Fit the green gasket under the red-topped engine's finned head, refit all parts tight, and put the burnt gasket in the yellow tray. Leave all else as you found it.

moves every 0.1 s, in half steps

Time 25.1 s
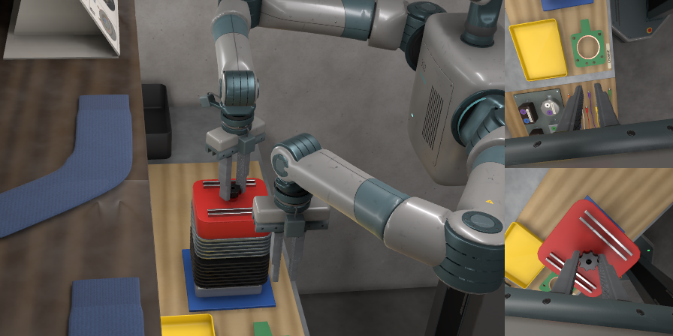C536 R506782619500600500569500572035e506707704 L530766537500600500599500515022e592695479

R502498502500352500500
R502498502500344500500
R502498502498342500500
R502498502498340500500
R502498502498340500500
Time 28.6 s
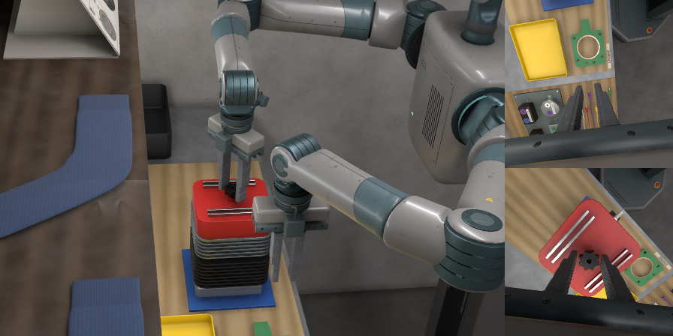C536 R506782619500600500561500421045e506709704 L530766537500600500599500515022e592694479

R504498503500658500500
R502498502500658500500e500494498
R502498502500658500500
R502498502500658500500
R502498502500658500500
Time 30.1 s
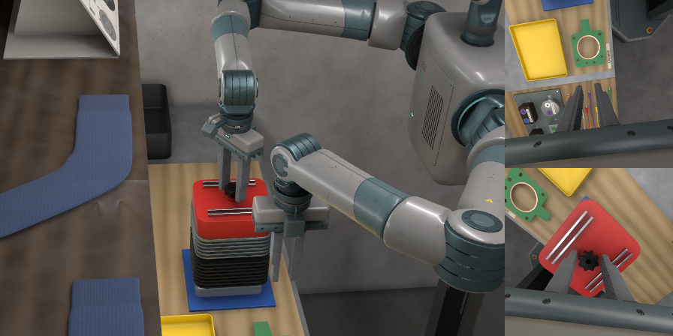C536 R506782619500600500441500581045e506707704 L530766537500600500599500515022e592694479

R502498502500660500500
R502498502502660500500
R502498502502658500500
R504498503502658500500
R504498503500650500500
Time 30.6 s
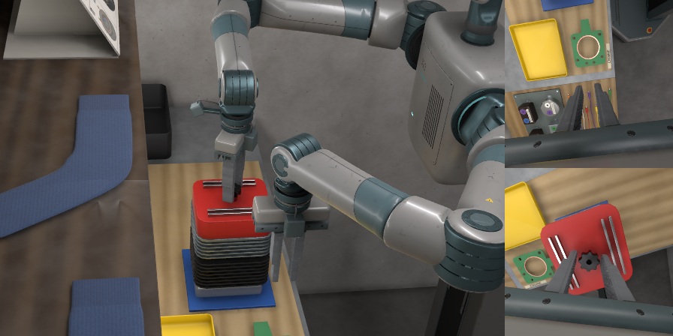C536 R506782619500600500542500591045e506706704 L530766537500600500599500515022e592694479

R504498503500612500500
R501498504500558500460
R501500504500482500460
R502500502500416500464e500498500
R502498502500372500500
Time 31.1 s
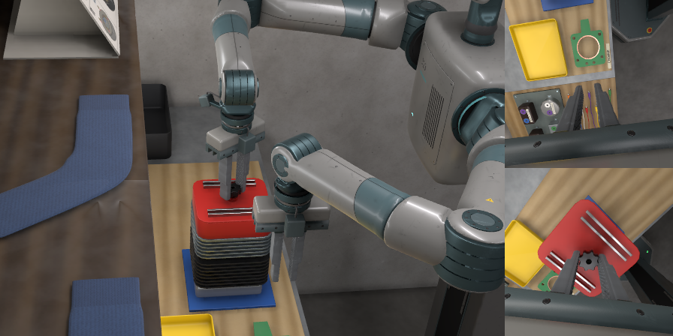C536 R506782619500600500568500574035e506707704 L530766537500600500599500515022e592694479

R502498502500352500500
R502498502498344500500
R502498502498342500500
R502498502498342500500
R502498502498342500500e500502502
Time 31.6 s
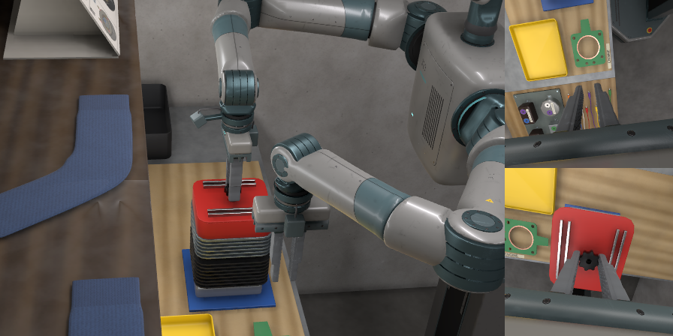C536 R506781619500600500473500596035e506707704 L530766537500600500599500515022e592694479

R502498502498342500500
R502498502498342500500
R502498502498342500500
R502498502498342500500
R502498502498342498500
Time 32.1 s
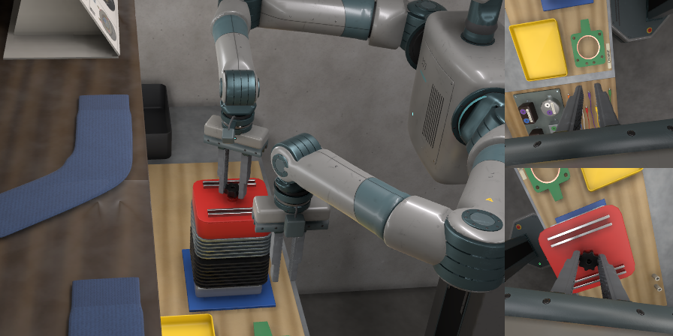C536 R506781619500600500403500525035e506707704 L530766537500600500599500515022e592694479

R502498502498342498500
R502498502498342498500e500504500
R502498502500342498500
R502498502500342500500
R502498502500340500500
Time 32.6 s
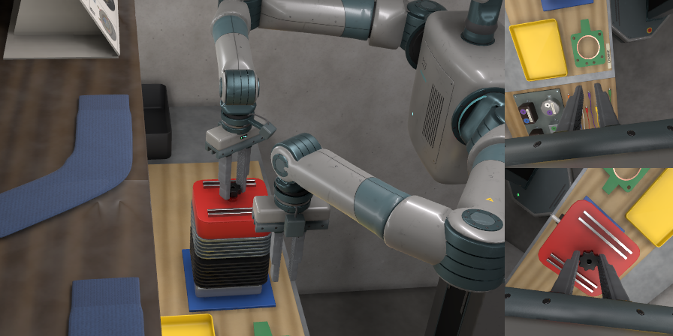C536 R506781619500600500431500428035e506708704 L530766537500600500599500515022e592694479

R502498502500340500500
R502498502500340500500
R502498502500342500500e500498498
R502498502500342500500
R502498502500342500500
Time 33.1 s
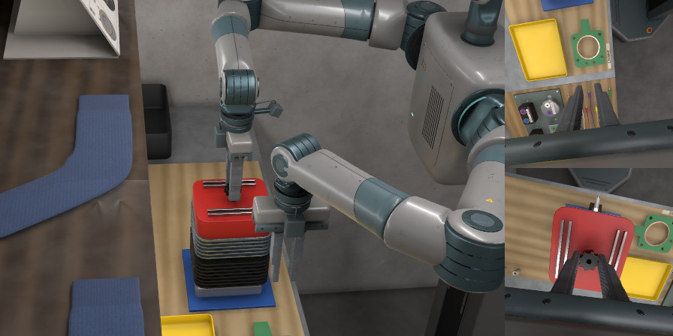C536 R506781619500600500529500404035e506708704 L530767537500600500599500515022e592694479

R502498502500342500500
R502498502500342500500
R502498502500350500500e498502498
R502498502500388500500
R502498502500434500500
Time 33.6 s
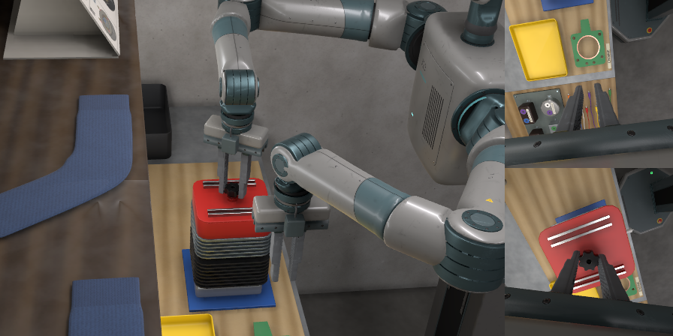C536 R506781619500600500596500473035e506709704 L530766537500600500599500515022e592693479

hold
hold
hold
hold
R502498502500546500510
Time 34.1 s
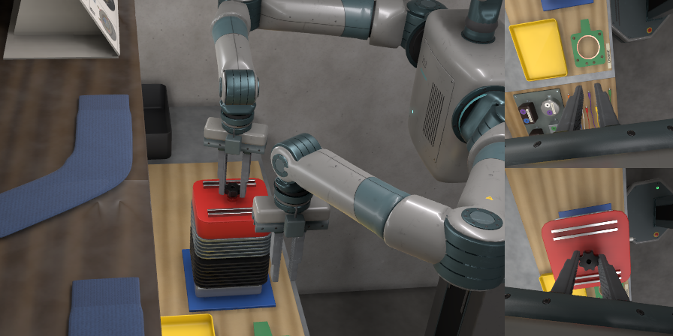C536 R506781619500600500599500485035e506709704 L530766537500600500599500515022e592693479

R502498502500594500500
R502498502500634500500
R502500502500650500500
R504498503500656500500e500496498
R503498505500658500500
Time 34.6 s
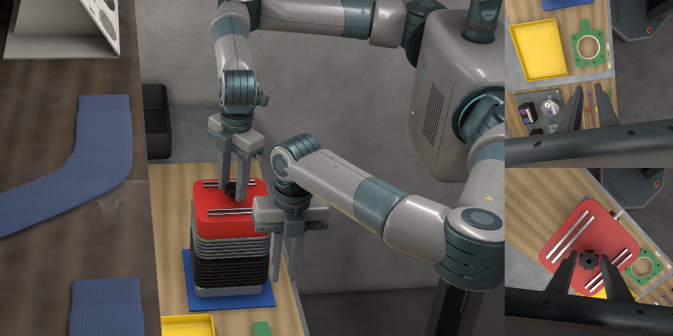C536 R506781619500600500560500420045e506709704 L530766537500600500599500515022e592693479

R504498503500658500500
R502498502500658500500
R502500502500658500500
R501498504500658500500
R501498504500658500500
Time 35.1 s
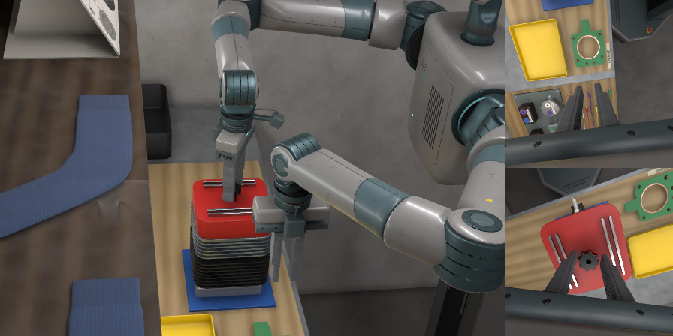C536 R506781619500600500470500405045e506708704 L530766537500600500599500515022e592694479

R501498504500658500500e500494500
R504498503500658500500
R504498503500658500500
R504498503500658500500
R502498502500660500500
